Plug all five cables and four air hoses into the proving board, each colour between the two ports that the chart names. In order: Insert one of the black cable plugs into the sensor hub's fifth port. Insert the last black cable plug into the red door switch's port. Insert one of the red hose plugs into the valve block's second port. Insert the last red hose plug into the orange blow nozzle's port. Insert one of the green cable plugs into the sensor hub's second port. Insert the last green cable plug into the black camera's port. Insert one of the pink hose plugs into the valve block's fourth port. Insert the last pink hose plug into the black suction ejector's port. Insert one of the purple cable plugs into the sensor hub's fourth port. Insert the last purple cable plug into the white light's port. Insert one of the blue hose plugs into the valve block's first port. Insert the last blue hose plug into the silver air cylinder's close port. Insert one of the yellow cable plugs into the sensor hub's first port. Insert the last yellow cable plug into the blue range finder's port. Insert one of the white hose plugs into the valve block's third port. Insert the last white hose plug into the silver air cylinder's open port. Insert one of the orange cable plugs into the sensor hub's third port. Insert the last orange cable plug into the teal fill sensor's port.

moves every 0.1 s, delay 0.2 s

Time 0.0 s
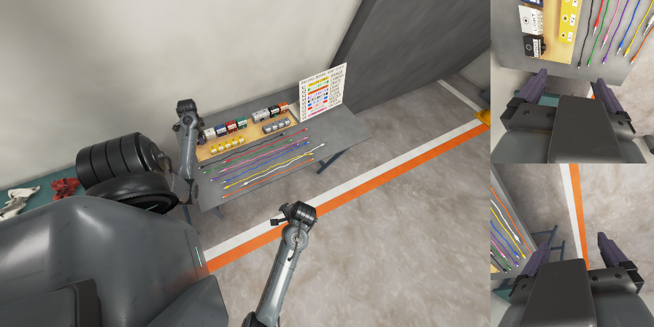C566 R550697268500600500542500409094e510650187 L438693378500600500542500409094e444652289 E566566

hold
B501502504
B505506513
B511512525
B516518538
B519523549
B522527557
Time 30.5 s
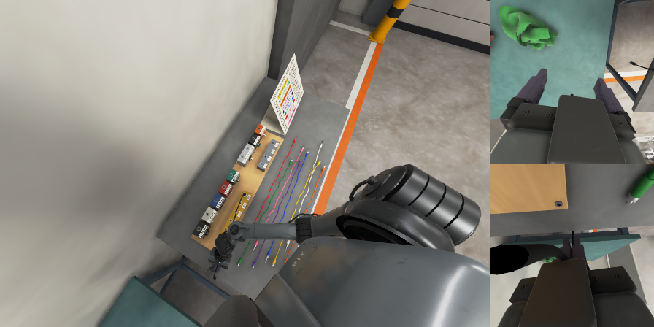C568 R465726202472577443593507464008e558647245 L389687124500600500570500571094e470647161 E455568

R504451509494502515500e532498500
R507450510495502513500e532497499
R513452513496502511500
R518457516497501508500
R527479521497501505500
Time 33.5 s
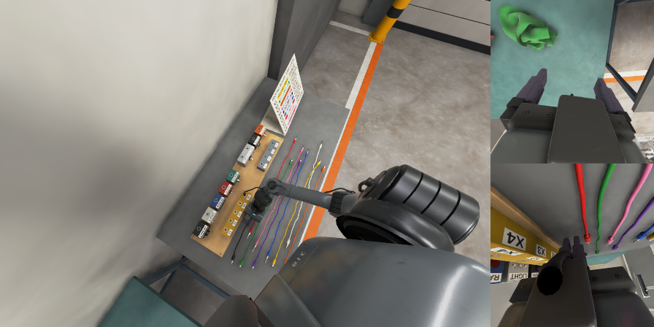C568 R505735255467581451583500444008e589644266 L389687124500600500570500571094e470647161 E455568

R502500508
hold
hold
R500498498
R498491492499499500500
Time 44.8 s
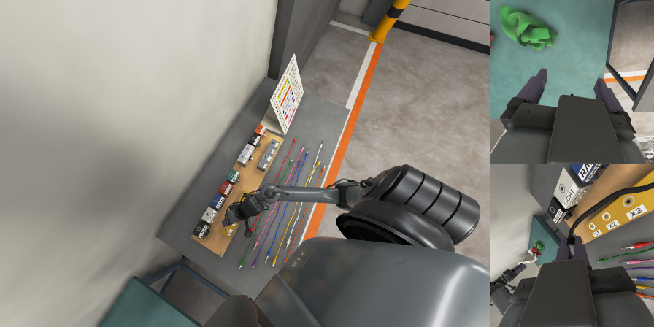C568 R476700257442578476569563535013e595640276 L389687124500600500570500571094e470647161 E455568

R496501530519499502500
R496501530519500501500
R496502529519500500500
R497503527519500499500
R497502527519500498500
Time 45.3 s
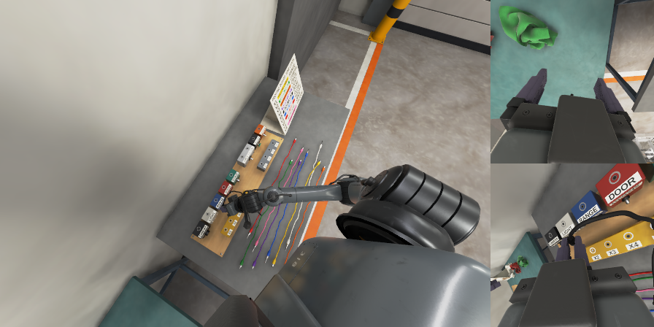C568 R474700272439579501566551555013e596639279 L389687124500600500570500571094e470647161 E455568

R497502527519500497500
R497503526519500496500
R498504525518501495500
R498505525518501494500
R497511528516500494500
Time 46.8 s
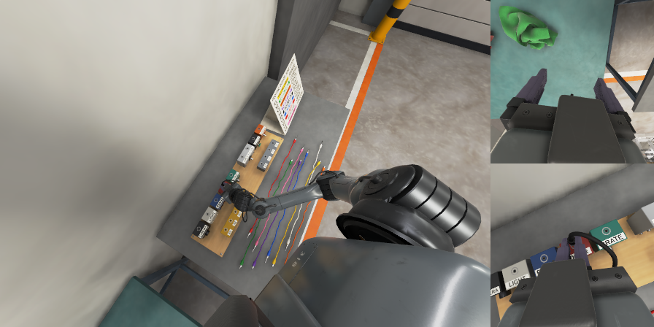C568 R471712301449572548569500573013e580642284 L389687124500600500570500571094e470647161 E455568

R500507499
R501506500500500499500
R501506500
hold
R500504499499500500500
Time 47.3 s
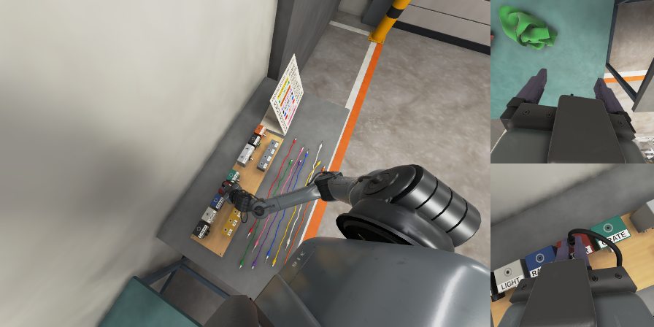C568 R469721306449572548568500573013e577647290 L389692128500600500569500572094e470652166 E455568

hold
hold
R501506499499499498500
R502509498
R503511497498500498500
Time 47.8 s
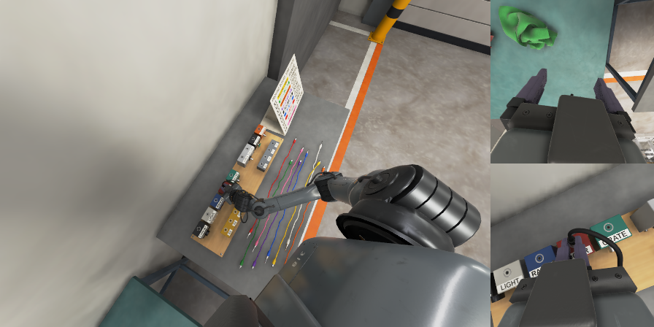C568 R469721306449572547568500573013e577647289 L389692128500600500569500572094e470652166 E455568

R504513497498500497500
hold
R504509497
R501504498499500499500
R499500500500500501500
R499499500
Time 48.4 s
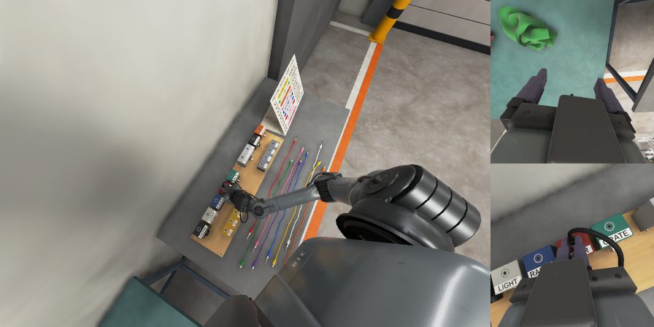C568 R469723306449572547568500573013e577647289 L389692128500600500569500572094e470652166 E455568

hold
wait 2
R499500500
R499501500500500500515
hold
hold
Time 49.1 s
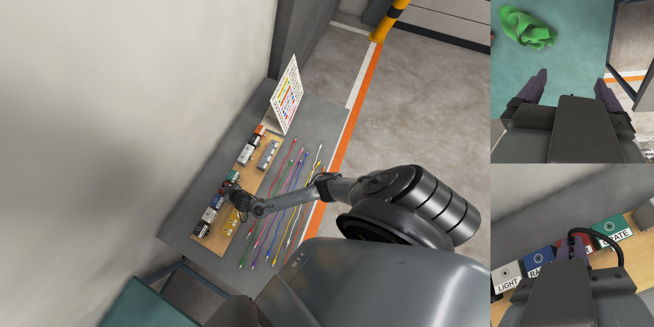C568 R469722306449572547568500573013e576647289 L389692128500600500569500572094e470652166 E455568

hold
hold
hold
R502499499
R507490494
R514480489501499500500
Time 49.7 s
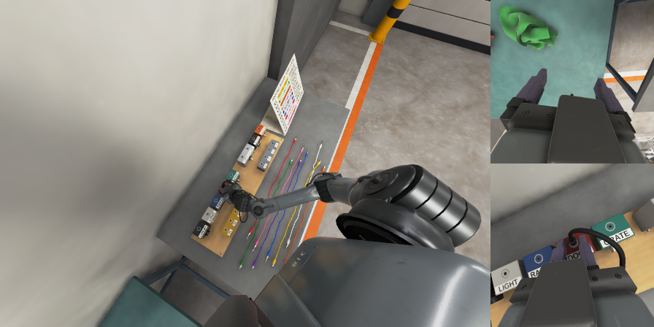C568 R469723306449572547568500573028e576647289 L389692128500600500569500572094e470652166 E455568

R525472486501497499500
R534468488501495497500e532486516
R537471495502491494500
R535478503502487491500
R533484510503485489500
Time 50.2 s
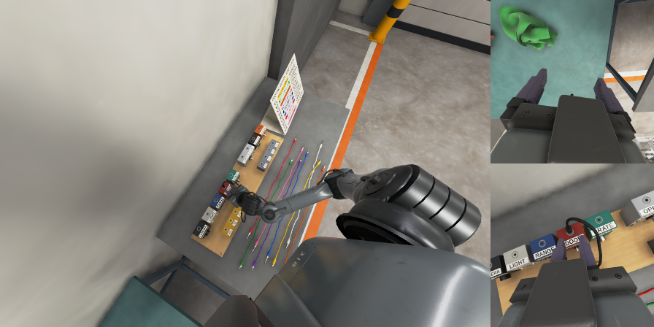C568 R480711300449573546565498576028e588643293 L389692128500600500569500572094e470652166 E455568

R532488514504485488500
R532492518504485488500
R532494520504485488500
R531495523504486488500
R530497525505487488500
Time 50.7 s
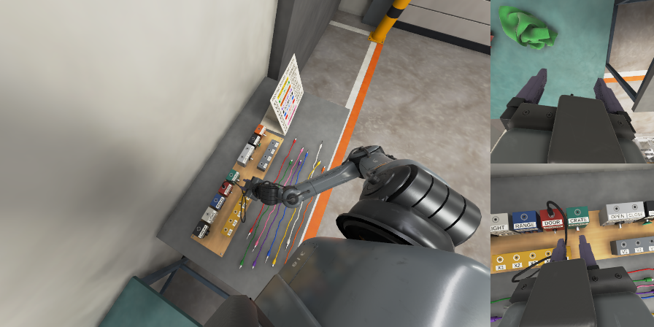C568 R500701307454581537537480591028e607623311 L389692128500600500569500572094e470652166 E455568

R529499526505487488500e510467521
R529500527505487487500
R529500528506487487500
R529501527506488487500
R529501528506488486500
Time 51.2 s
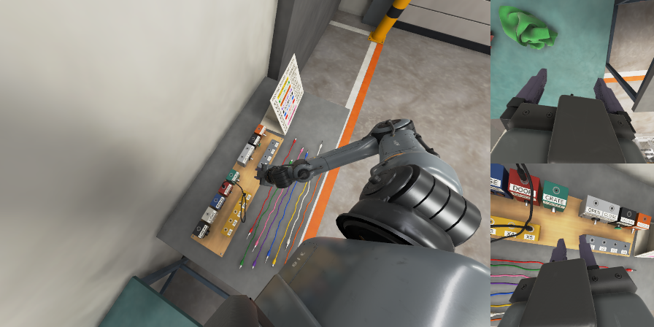C568 R517695315464586535510466594028e614603313 L389687124500600500570500571094e470647161 E455568

R528500529506489486500
R529500529507489486500
R530500529507489485500
R530500530507490485500
R529500529507491485500
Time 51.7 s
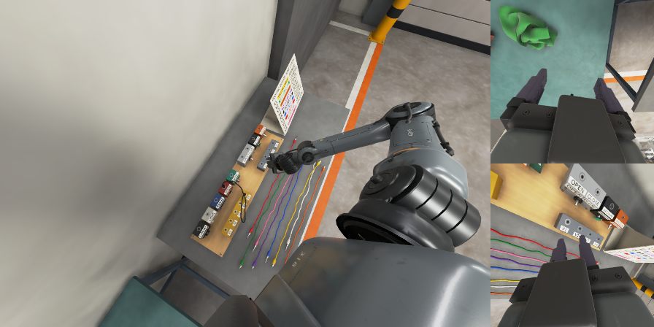C568 R533695330479589540479456587028e617592317 L389687124500600500570500571094e470647161 E455568

R529501528507491485500
R529501529507491485500
R530502530507492484500
R529504529506492484500
R528506528506493484500
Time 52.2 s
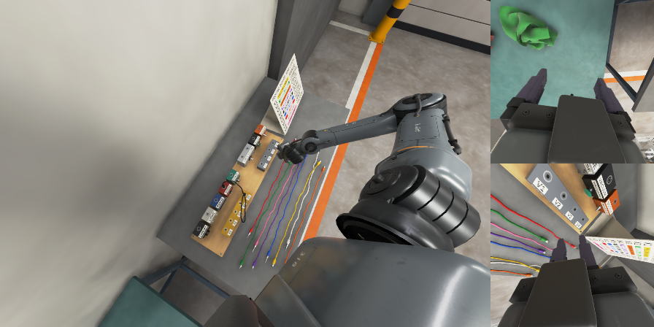C568 R552696349498586550448456573028e617586319 L389687124500600500570500571094e470647161 E455568

R528508528506493483500
R526511527506493483500
R526514526506494483500
R524518523506494483500
R521521521506494483500
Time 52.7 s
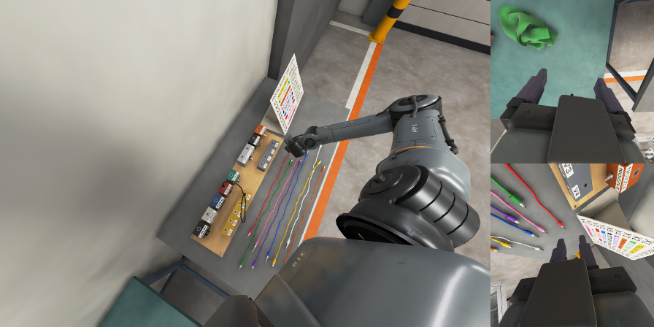C568 R566700363515579560427468561028e616589319 L389687124500600500570500571094e470647161 E455568

R518525518505495482500
R515529516504496482500
R511533512504496484500
R507534508503497487500
R503527505502498493500
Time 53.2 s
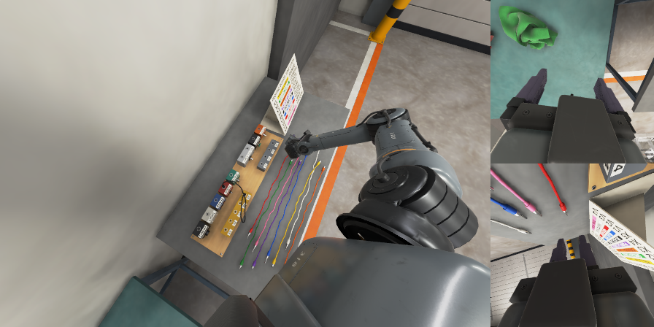C568 R578713375533564569414490551028e607603318 L389687124500600500570500571094e470647161 E455568

R501518503501499497500
R501509501
hold
hold
hold
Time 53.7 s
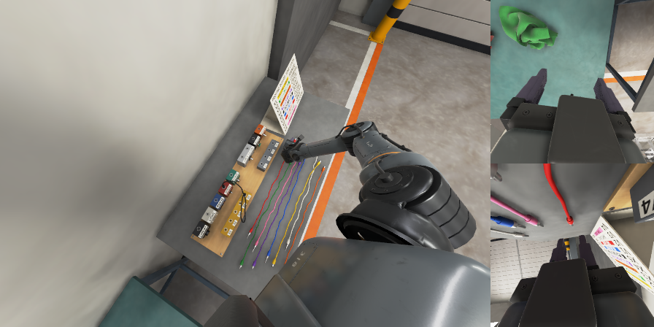C568 R580725378539557572412500547028e596615316 L389687124500600500570500571094e470647161 E455568

R504508508
R509517516
R509522517
R507523514
R504518508
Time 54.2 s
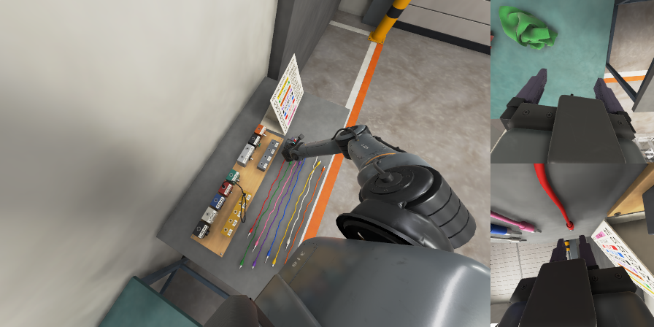C568 R583732383539557572412500548028e590620314 L389687124500600500570500571094e470647161 E455568

R501512503
R500506501
hold
R500502500499501500473
hold
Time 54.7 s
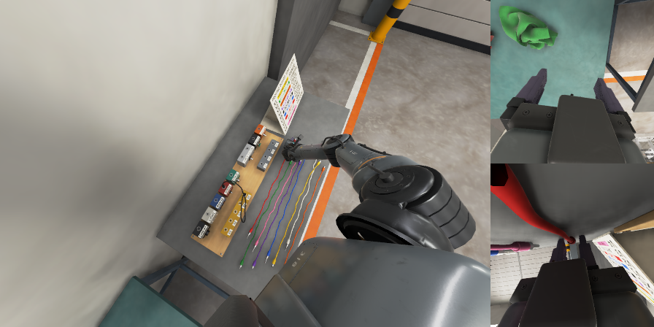C568 R581742392538557573411500546027e582630317 L389692128500600500569500572094e470652166 E455568

R500502500500500500500
hold
hold
hold
hold
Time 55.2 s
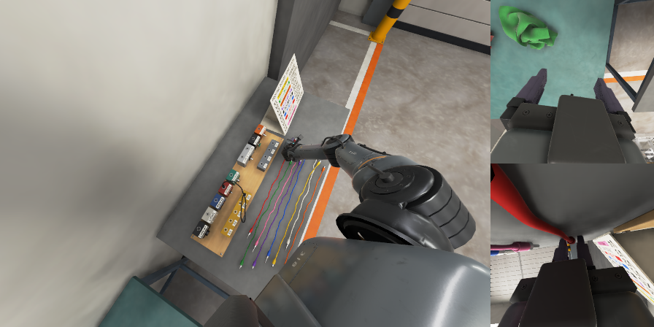C568 R584737386540557572412500548014e584625311 L389687124500600500570500571094e470647161 E455568

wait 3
R502490499499501501500
R502478499498502503500
R501470500498505507500
R498470498497509512500e532469512
R496473497496510514500
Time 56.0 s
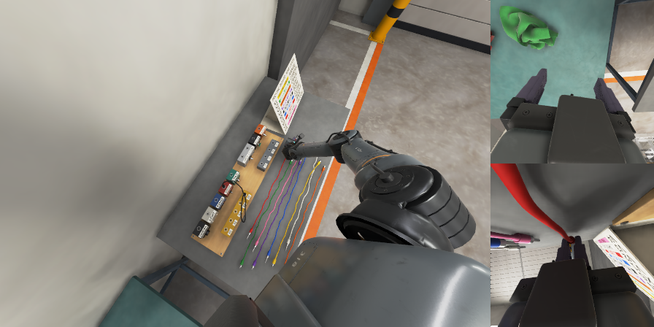C568 R584732385539559571413499549012e590620314 L389687124500600500570500571094e470647161 E455568

R495477498496510514500
R495480496496511514500
R494481495496511515500
R492482494495511515500
R491483494495511514500
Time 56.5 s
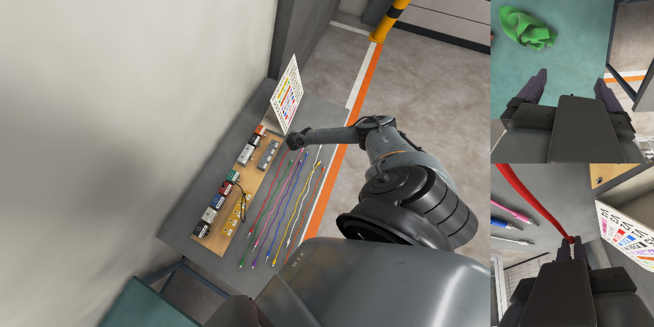C568 R579724389534572560425483564012e603611324 L389692128500600500569500572094e470652166 E455568

R489484493496511514500
R488484491496510514500
R487486490495510514500
R485488490495511514500
R483490489496511515500
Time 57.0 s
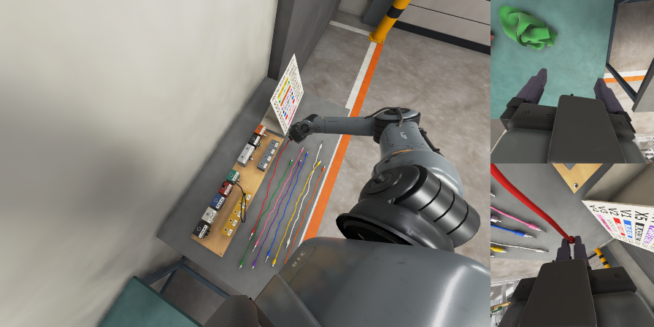C568 R574714385523585547446471579012e610603324 L389692128500600500569500572094e470652166 E455568

R483491488496510515500
R483493487496510514500
R481494488496511514500
R480496487495510514500
R481497488495510514500
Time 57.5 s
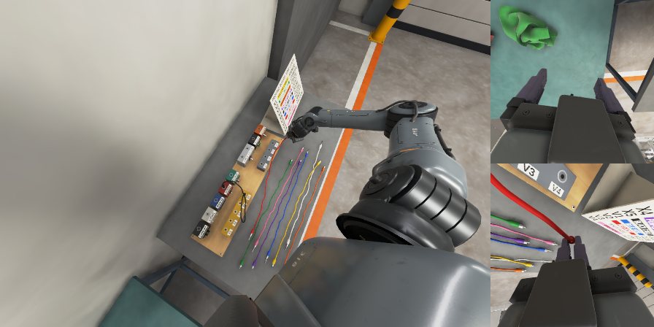C568 R564708378505593536476467591012e614597324 L389692128500600500569500572094e470652166 E455568

R481499488496510515500
R481500487496510515500
R480500487496510514500
R480500488496511514500
R480501487496511514500
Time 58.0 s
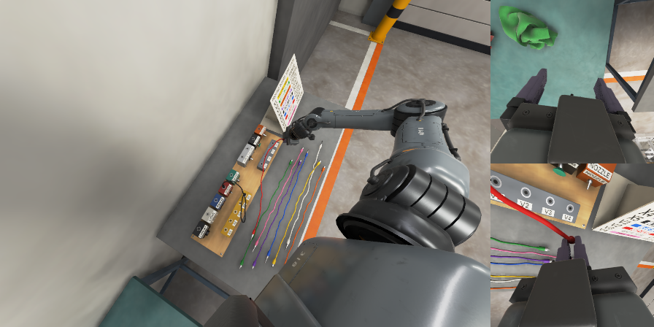C568 R553707370485595528503472596012e617595323 L389692128500600500569500572094e470652166 E455568

R481501487496510514500
R480501488496510515500
R480502488496510515500
R481504487496510514500e502507495
R480506488496510514500
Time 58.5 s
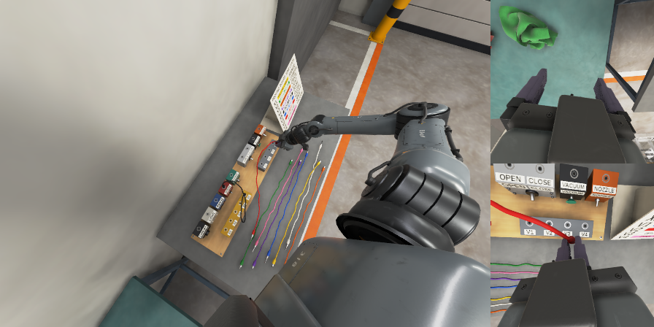C568 R543708364467591526527483595012e618596321 L389692128500600500569500572094e470652166 E455568

R479512487497509513500
R479518486497507510500
R487519490498504505500
R495515497
R500508500
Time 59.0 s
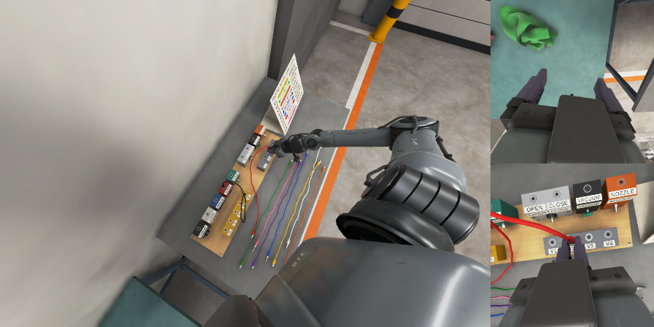C568 R533709350450583527547500588012e620603308 L389687124500600500570500571094e470647161 E455568

hold
R500500500
hold
R500501500500500501500
R500506500
R499511500
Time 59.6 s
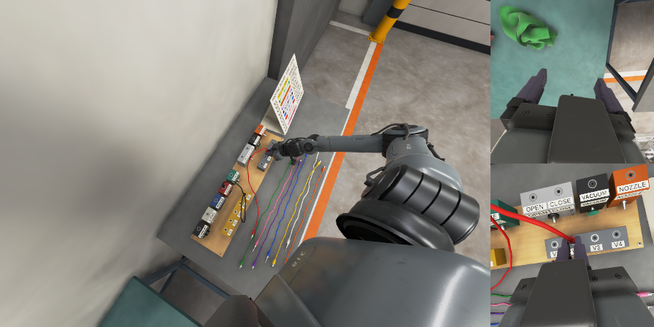C568 R533713350450582527548500588012e619605307 L389687124500600500570500571094e470647161 E455568

R499510500
R500507500501500500500
R501505500
R500505499
R500504500
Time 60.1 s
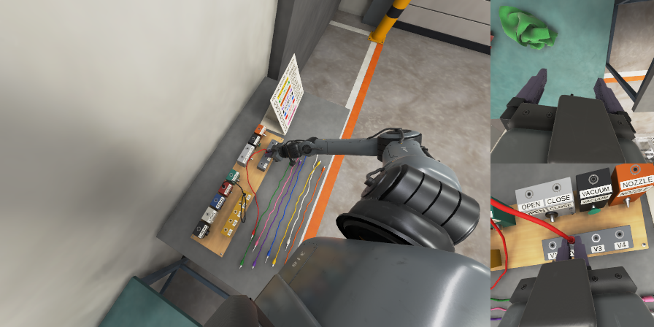C568 R533717350450582528548500588012e617609306 L389687124500600500570500571094e470647161 E455568

hold
hold
hold
R500505499499500500500
R500511498
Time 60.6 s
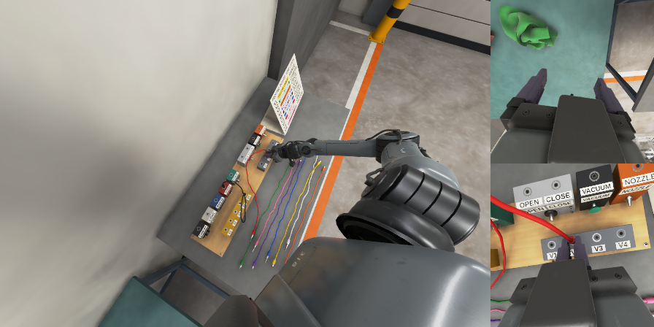C568 R533718350450582528548500588012e617609305 L389687124500600500570500571094e470647161 E455568

R501514497499500499500
R502517495498500498500
R502517494
R502520493498499497500
R502515493
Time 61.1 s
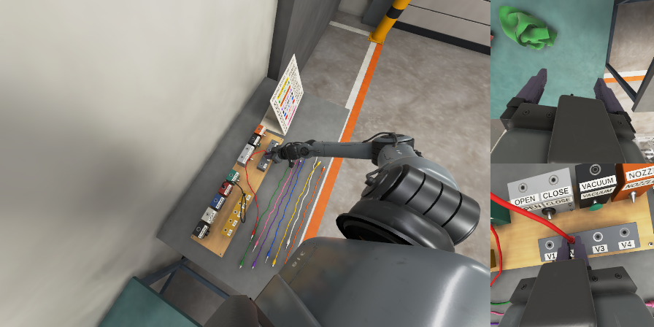C568 R530727356449582526547501588012e613617311 L389692128500600500569500572094e470652166 E455568

R502511493498500498500
R501505497499500499500
R500500500500500500500
R499498501
hold
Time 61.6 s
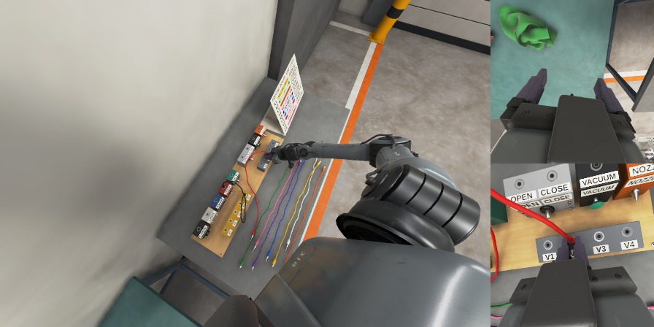C568 R533724350449582528548500588012e614614303 L389687124500600500570500571094e470647161 E455568

R499498501501500501500
hold
hold
R499499500500500500500
R500501500500500500516
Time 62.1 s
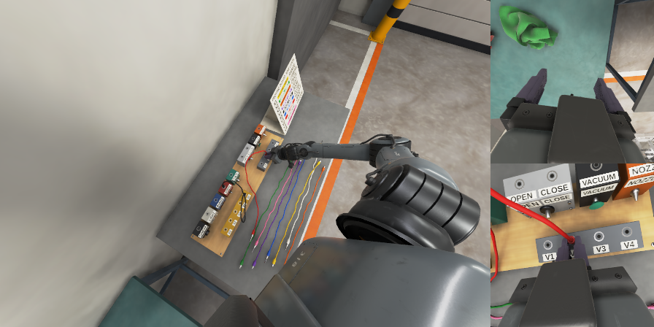C568 R533724350450582528548500588012e614614304 L389687124500600500570500571094e470647161 E455568

hold
hold
hold
hold
hold
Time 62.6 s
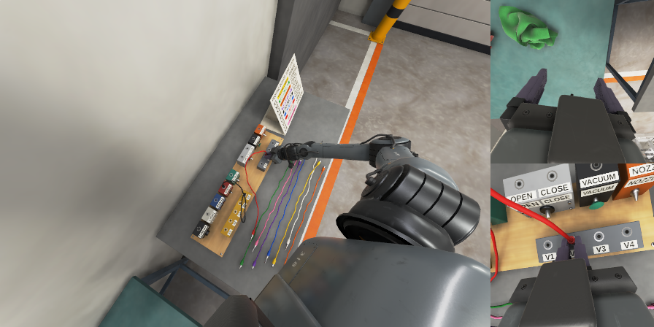C568 R533724350450582528548500588027e614614303 L389687124500600500570500571094e470647161 E455568

R501498499
R506488496
R513477493
R519467486498502501500
R519463477494503501500e522452513
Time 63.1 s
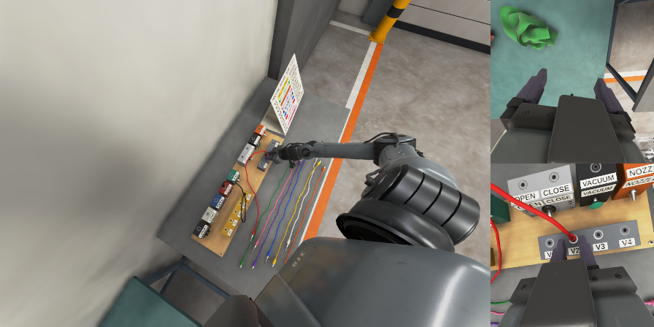C568 R534721349450582528548500588028e616612304 L389687124500600500570500571094e470647161 E455568

R514467472489505502500
R508473471485507502500
R503480468483508501500
R500484468483508501500
R497487467483508500500
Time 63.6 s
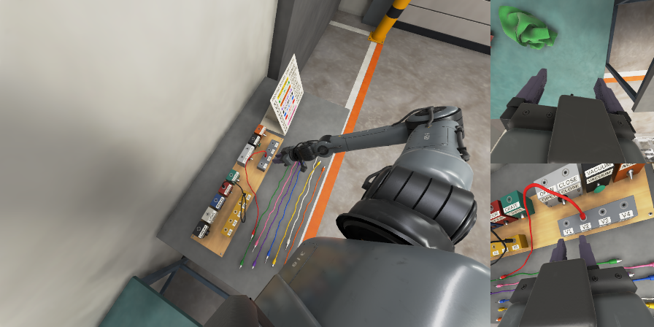C568 R540708341450585517555516582028e623594317 L389692128500600500569500572094e470652166 E455568

R495489466482508499500
R492491466482507499500
R491493465482507499500
R489495465482507498500
R488496464482506497500
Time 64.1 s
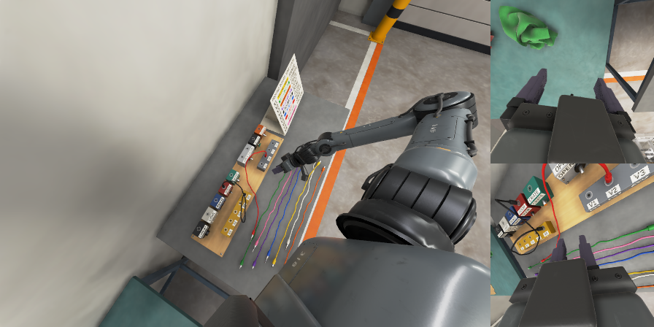C568 R537702322452588495567540563028e623586321 L389692128500600500569500572094e470652166 E455568

R487497465483506496500
R487498465483506495500
R487499465483506495500
R486500465483506494500
R486501465483505493500
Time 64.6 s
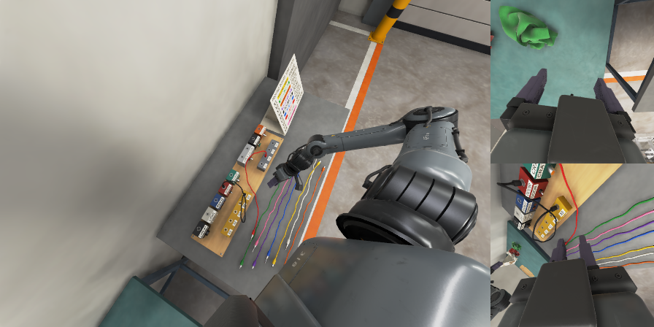C568 R531700302456585472577552538028e622595318 L389692128500600500569500572094e470652166 E455568

R486502465483505493500
R486504465484506493500
R486505466484507492500
R487507467484507491500
R487510469485506491500
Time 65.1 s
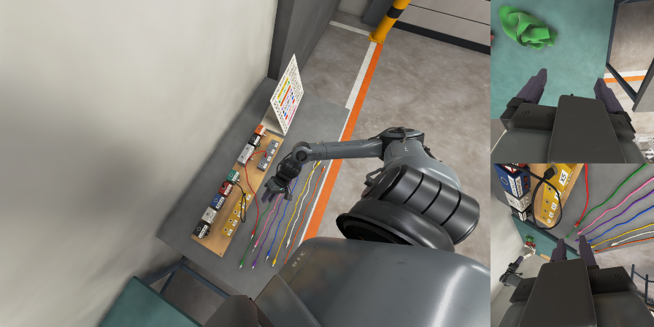C568 R523701282463578450587548512028e616612313 L389692128500600500569500572094e470652166 E455568

R488512470486506490500
R489514471486507489500
R490518474486507489500
R491521476487508489500
R492524480488508489500
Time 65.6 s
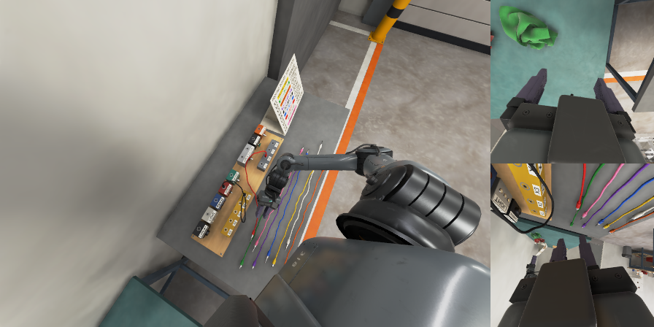C568 R517708265470568433595530488028e605628306 L389692128500600500569500572094e470652166 E455568

R494527483488508488500
R495531488490508489500
R497533490492506491500
R498528494496504494500
R498518498499502498500
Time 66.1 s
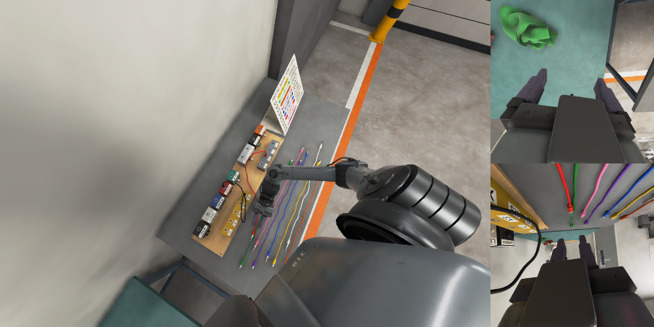C568 R513723255473558423595504469028e592639299 L389692128500600500569500572094e470652166 E455568

R500509500
hold
hold
hold
R497505492500499500493
R494511483
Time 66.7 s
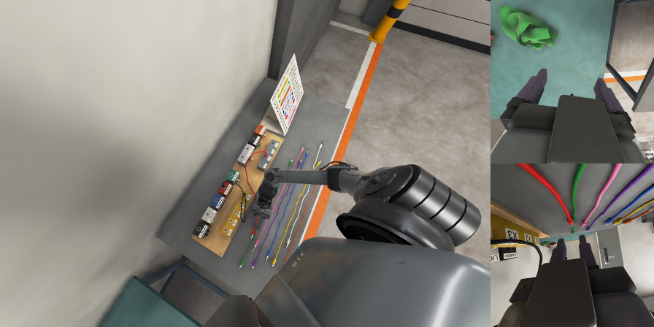C568 R513730254473557423594500467028e586642296 L389692128500600500569500572094e470652166 E455568

R493515480500498500500
R495517484
R496514491
R498510497
R493506502
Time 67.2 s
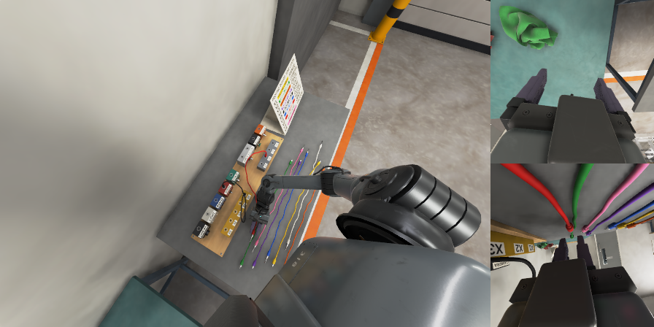C568 R510737246474557422595500469021e579646292 L389692128500600500569500572094e470652166 E455568

R488502504
R490501503
R497502501
R501506500
R500509500
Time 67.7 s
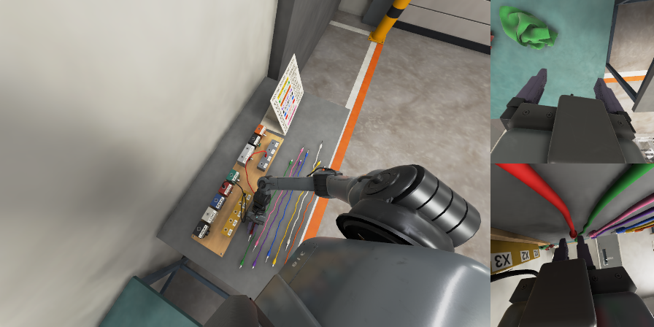C568 R506740247474557422595500469021e574647292 L389692128500600500569500572094e470652166 E455568

R499506500
hold
hold
R500502501500500500479
hold
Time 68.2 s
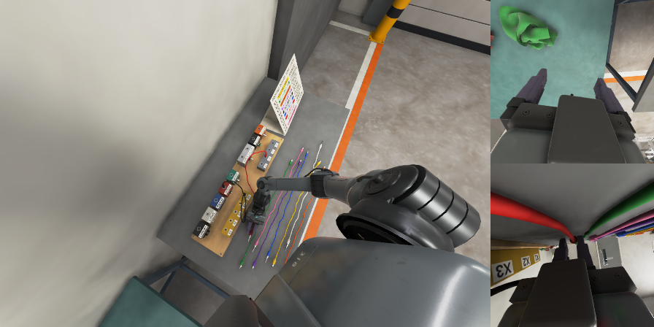C568 R506742247474557422595500469021e572647292 L389692128500600500569500572094e470652166 E455568

hold
hold
hold
hold
hold
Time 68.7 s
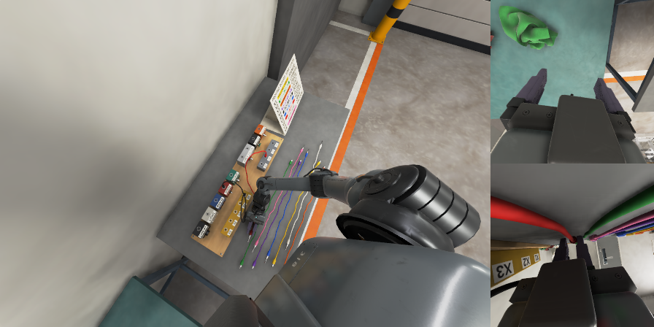C568 R506742247474556421595500469012e571647292 L389692128500600500569500572094e470652166 E455568

R500502500
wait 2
R500489500501500500500
R500476500503500501500
R500464502506501505500e542490505
R499457504509502509500
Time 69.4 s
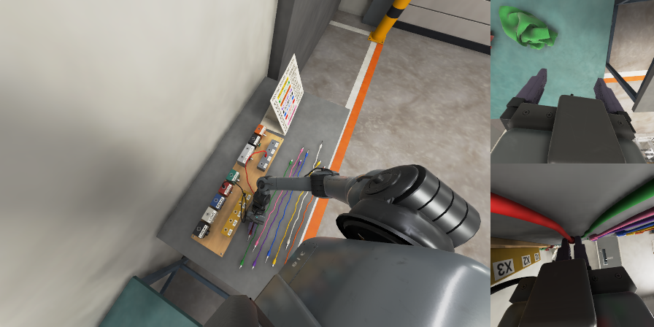C568 R506740247475557422595500469012e573647292 L389692128500600500569500572094e470652166 E455568

R499456508512502510500
R499458511513503511500
R499460516514503511500
R500461521514502510500
R500463527515502509500
